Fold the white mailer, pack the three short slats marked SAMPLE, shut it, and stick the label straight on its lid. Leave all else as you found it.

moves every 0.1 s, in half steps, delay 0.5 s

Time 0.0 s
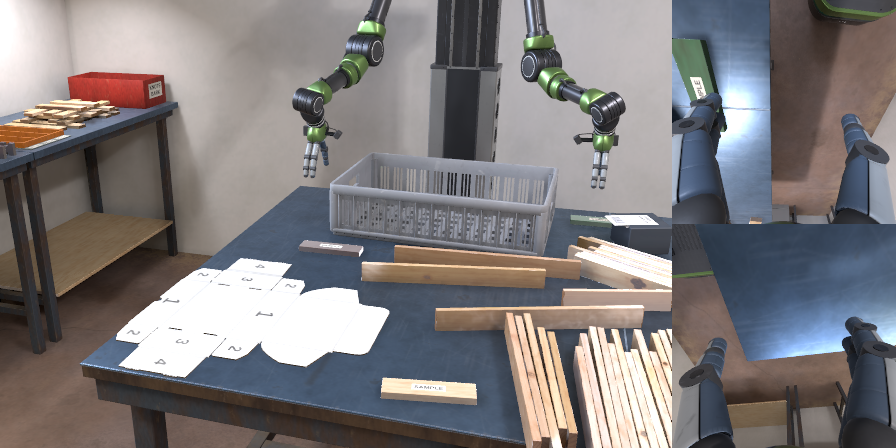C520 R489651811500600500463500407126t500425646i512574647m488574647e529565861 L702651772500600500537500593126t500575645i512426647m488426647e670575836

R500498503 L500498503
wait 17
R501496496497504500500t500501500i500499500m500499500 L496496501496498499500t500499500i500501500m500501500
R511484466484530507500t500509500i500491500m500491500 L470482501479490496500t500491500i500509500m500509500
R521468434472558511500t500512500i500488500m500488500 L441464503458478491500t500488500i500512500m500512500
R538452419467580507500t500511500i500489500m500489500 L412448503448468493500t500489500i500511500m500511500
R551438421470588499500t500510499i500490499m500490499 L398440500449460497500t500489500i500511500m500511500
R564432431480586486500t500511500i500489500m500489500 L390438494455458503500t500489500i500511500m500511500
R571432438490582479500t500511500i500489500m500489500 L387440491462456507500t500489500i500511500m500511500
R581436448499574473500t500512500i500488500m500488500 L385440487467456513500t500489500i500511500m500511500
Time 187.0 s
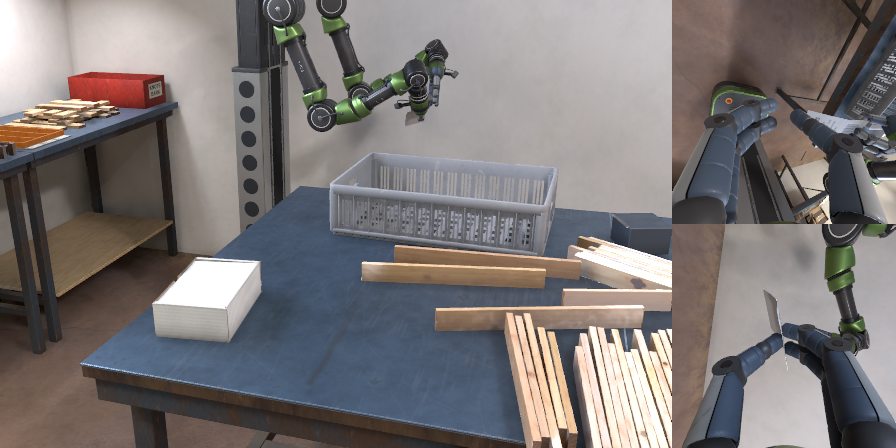C520 R574620886506539592475411539000t500492645i512505646m488506646e492619862 L596620930489588454495454412013t500516646i512485647m488485647e529621973

B461455492
B464459493
B469465493
B475472494
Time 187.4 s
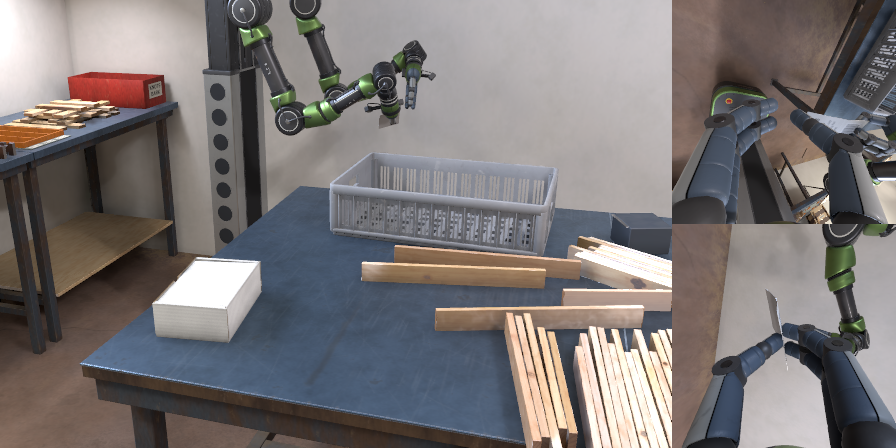C520 R545620869509539592477411540000t500492645i512505646m488506646e461619847 L569620912488588455492454412013t500516646i512485647m488485647e501621956

B483480496
B490489498
B497496499
B501497499
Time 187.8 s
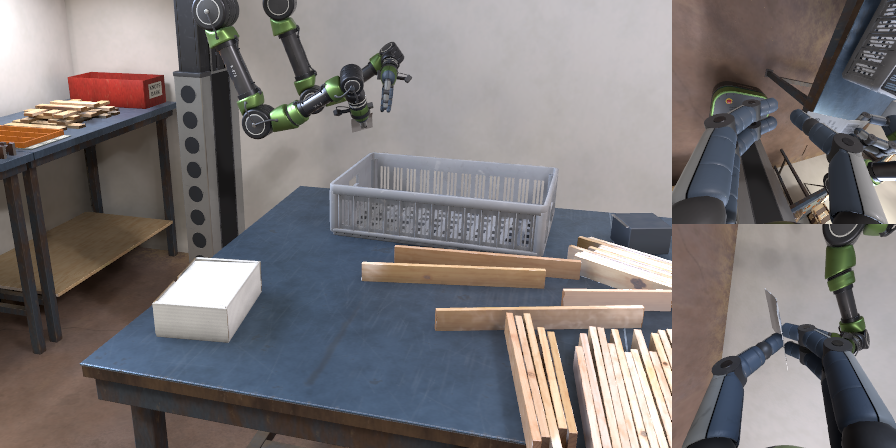C520 R521619855511539591477411540000t500492645i512505646m488506646e437619836 L546620898487589455490454412013t500516646i512485647m488485647e480620944

B503492498
B504486497
Rt500505498i500494497m500494498 B505481495
B506476494
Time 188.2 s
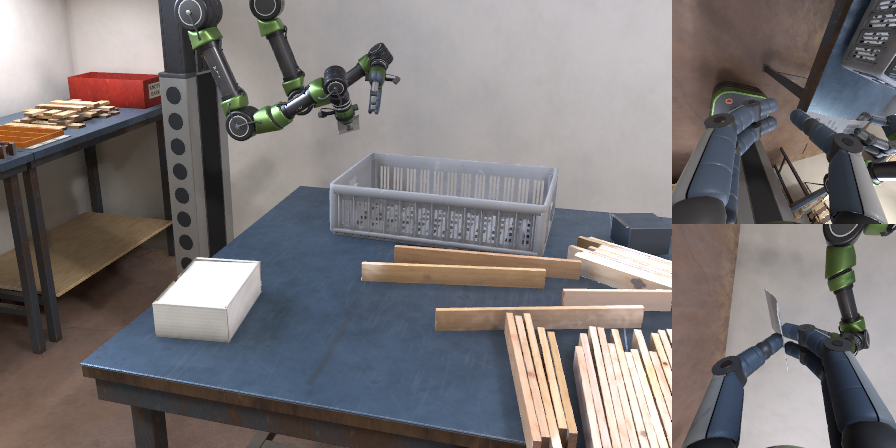C520 R514619851512539591478411541000t500492645i512505646m488506646e430619832 L539620894487589456489454412013t500516646i512485647m488485647e474620941

B507471493
B508467491
B510464490
B511460489
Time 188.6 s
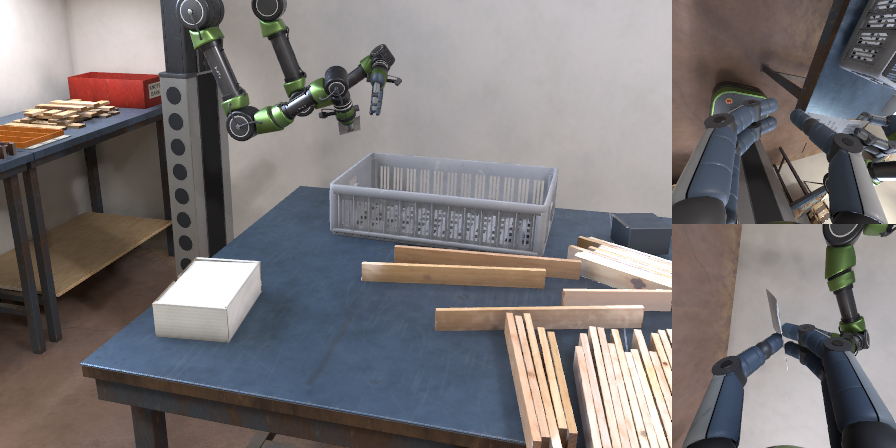C520 R514620847512539591478412541000t500492645i512505646m488506646e429619829 L539620890486588455489454412013t500516646i512485647m488485647e473620937

B512455488
B513451487
B514448486
B514444485
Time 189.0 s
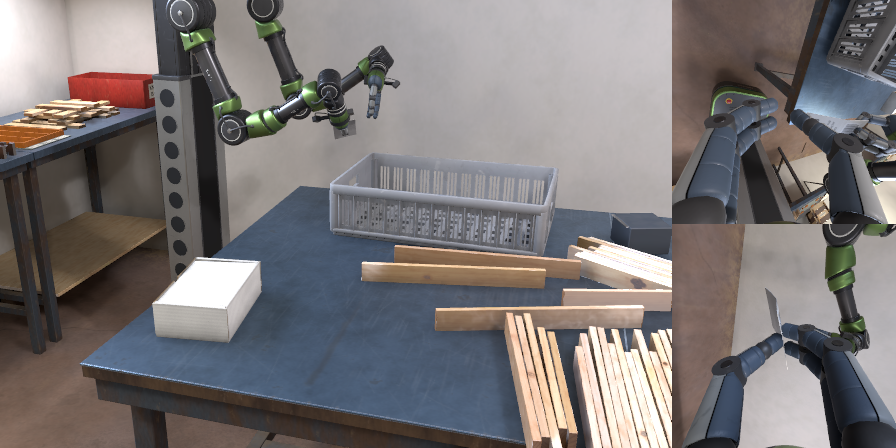C520 R509619831515539591479411542000t500492645i512505646m488506646e425619816 L536620872485588456486454412013t500516646i512485647m488485647e471621923

B515441484
B516439484
B517437483
B517434482
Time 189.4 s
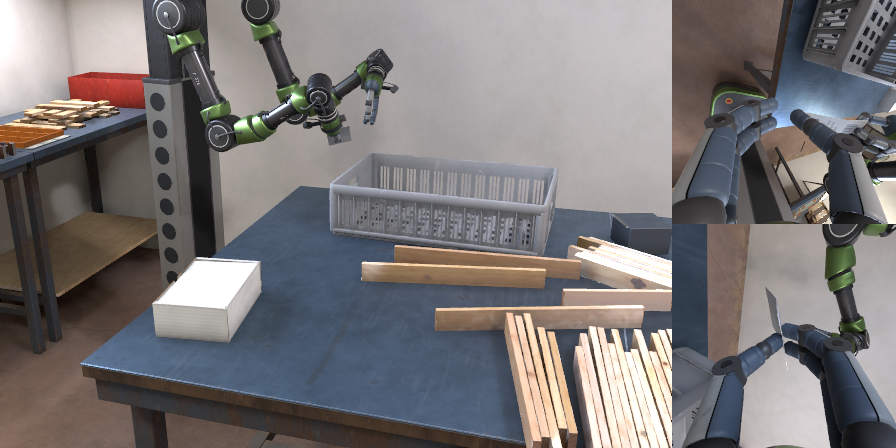C520 R503619806518539590481411542000t500492645i512505646m488506646e418619795 L531620847483588456483454413013t500516646i512485647m488485647e469621901

B517432482
B518431482
B518430481
B518429480
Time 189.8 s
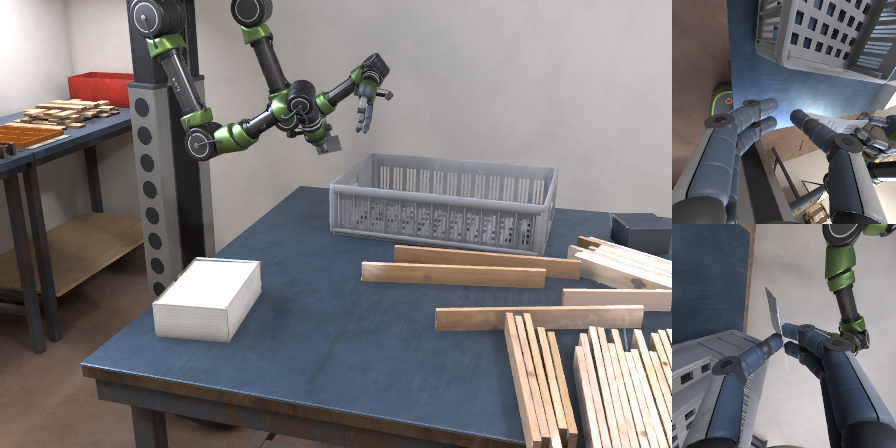C520 R493619774523539589483411543000t500492645i512505646m488506646e408619769 L523620814481588457479454414013t500516646i512485647m488485647e463621872

B518429481
B518429481
B518429481
B518430481
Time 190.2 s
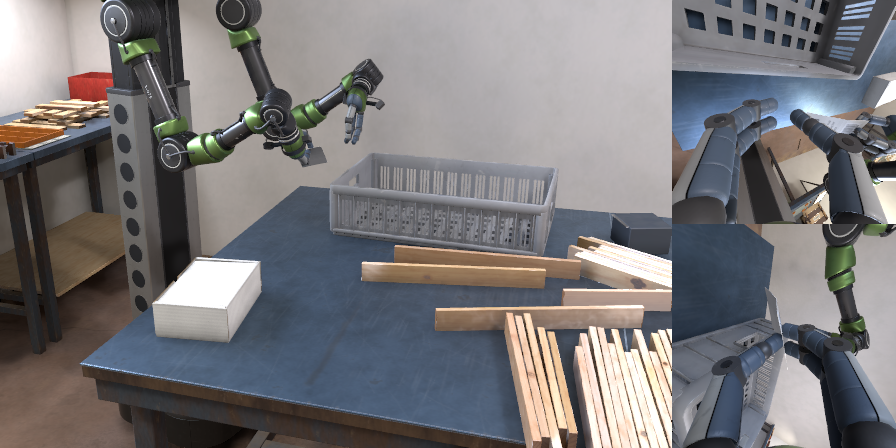C520 R480619739528539588485411544000t500492645i512505646m488506646e394619739 L512620777479588458474454415013t500516646i512485647m488485647e456621838

B518431481
B518432482
B517433482
B517436483
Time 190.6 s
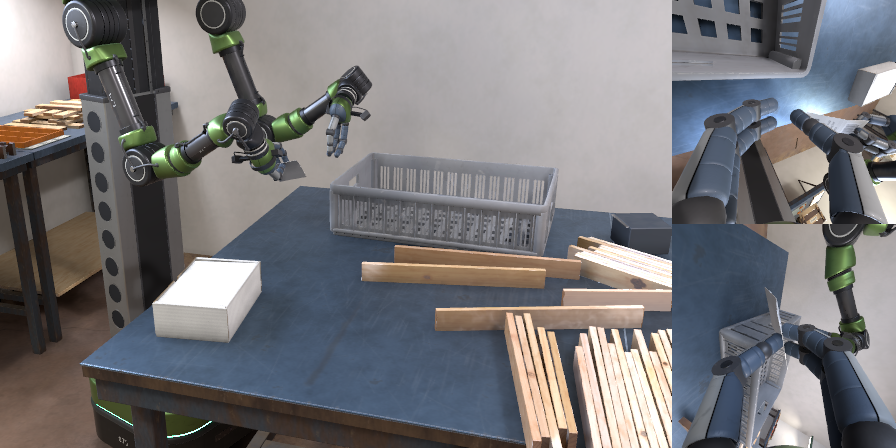C520 R463620703533539586488411545000t500492645i512505646m488506646e378619708 L498620738477588460469454417013t500516646i512485647m488485647e445621803

B516438483
B515441484
B515444485
B514447486
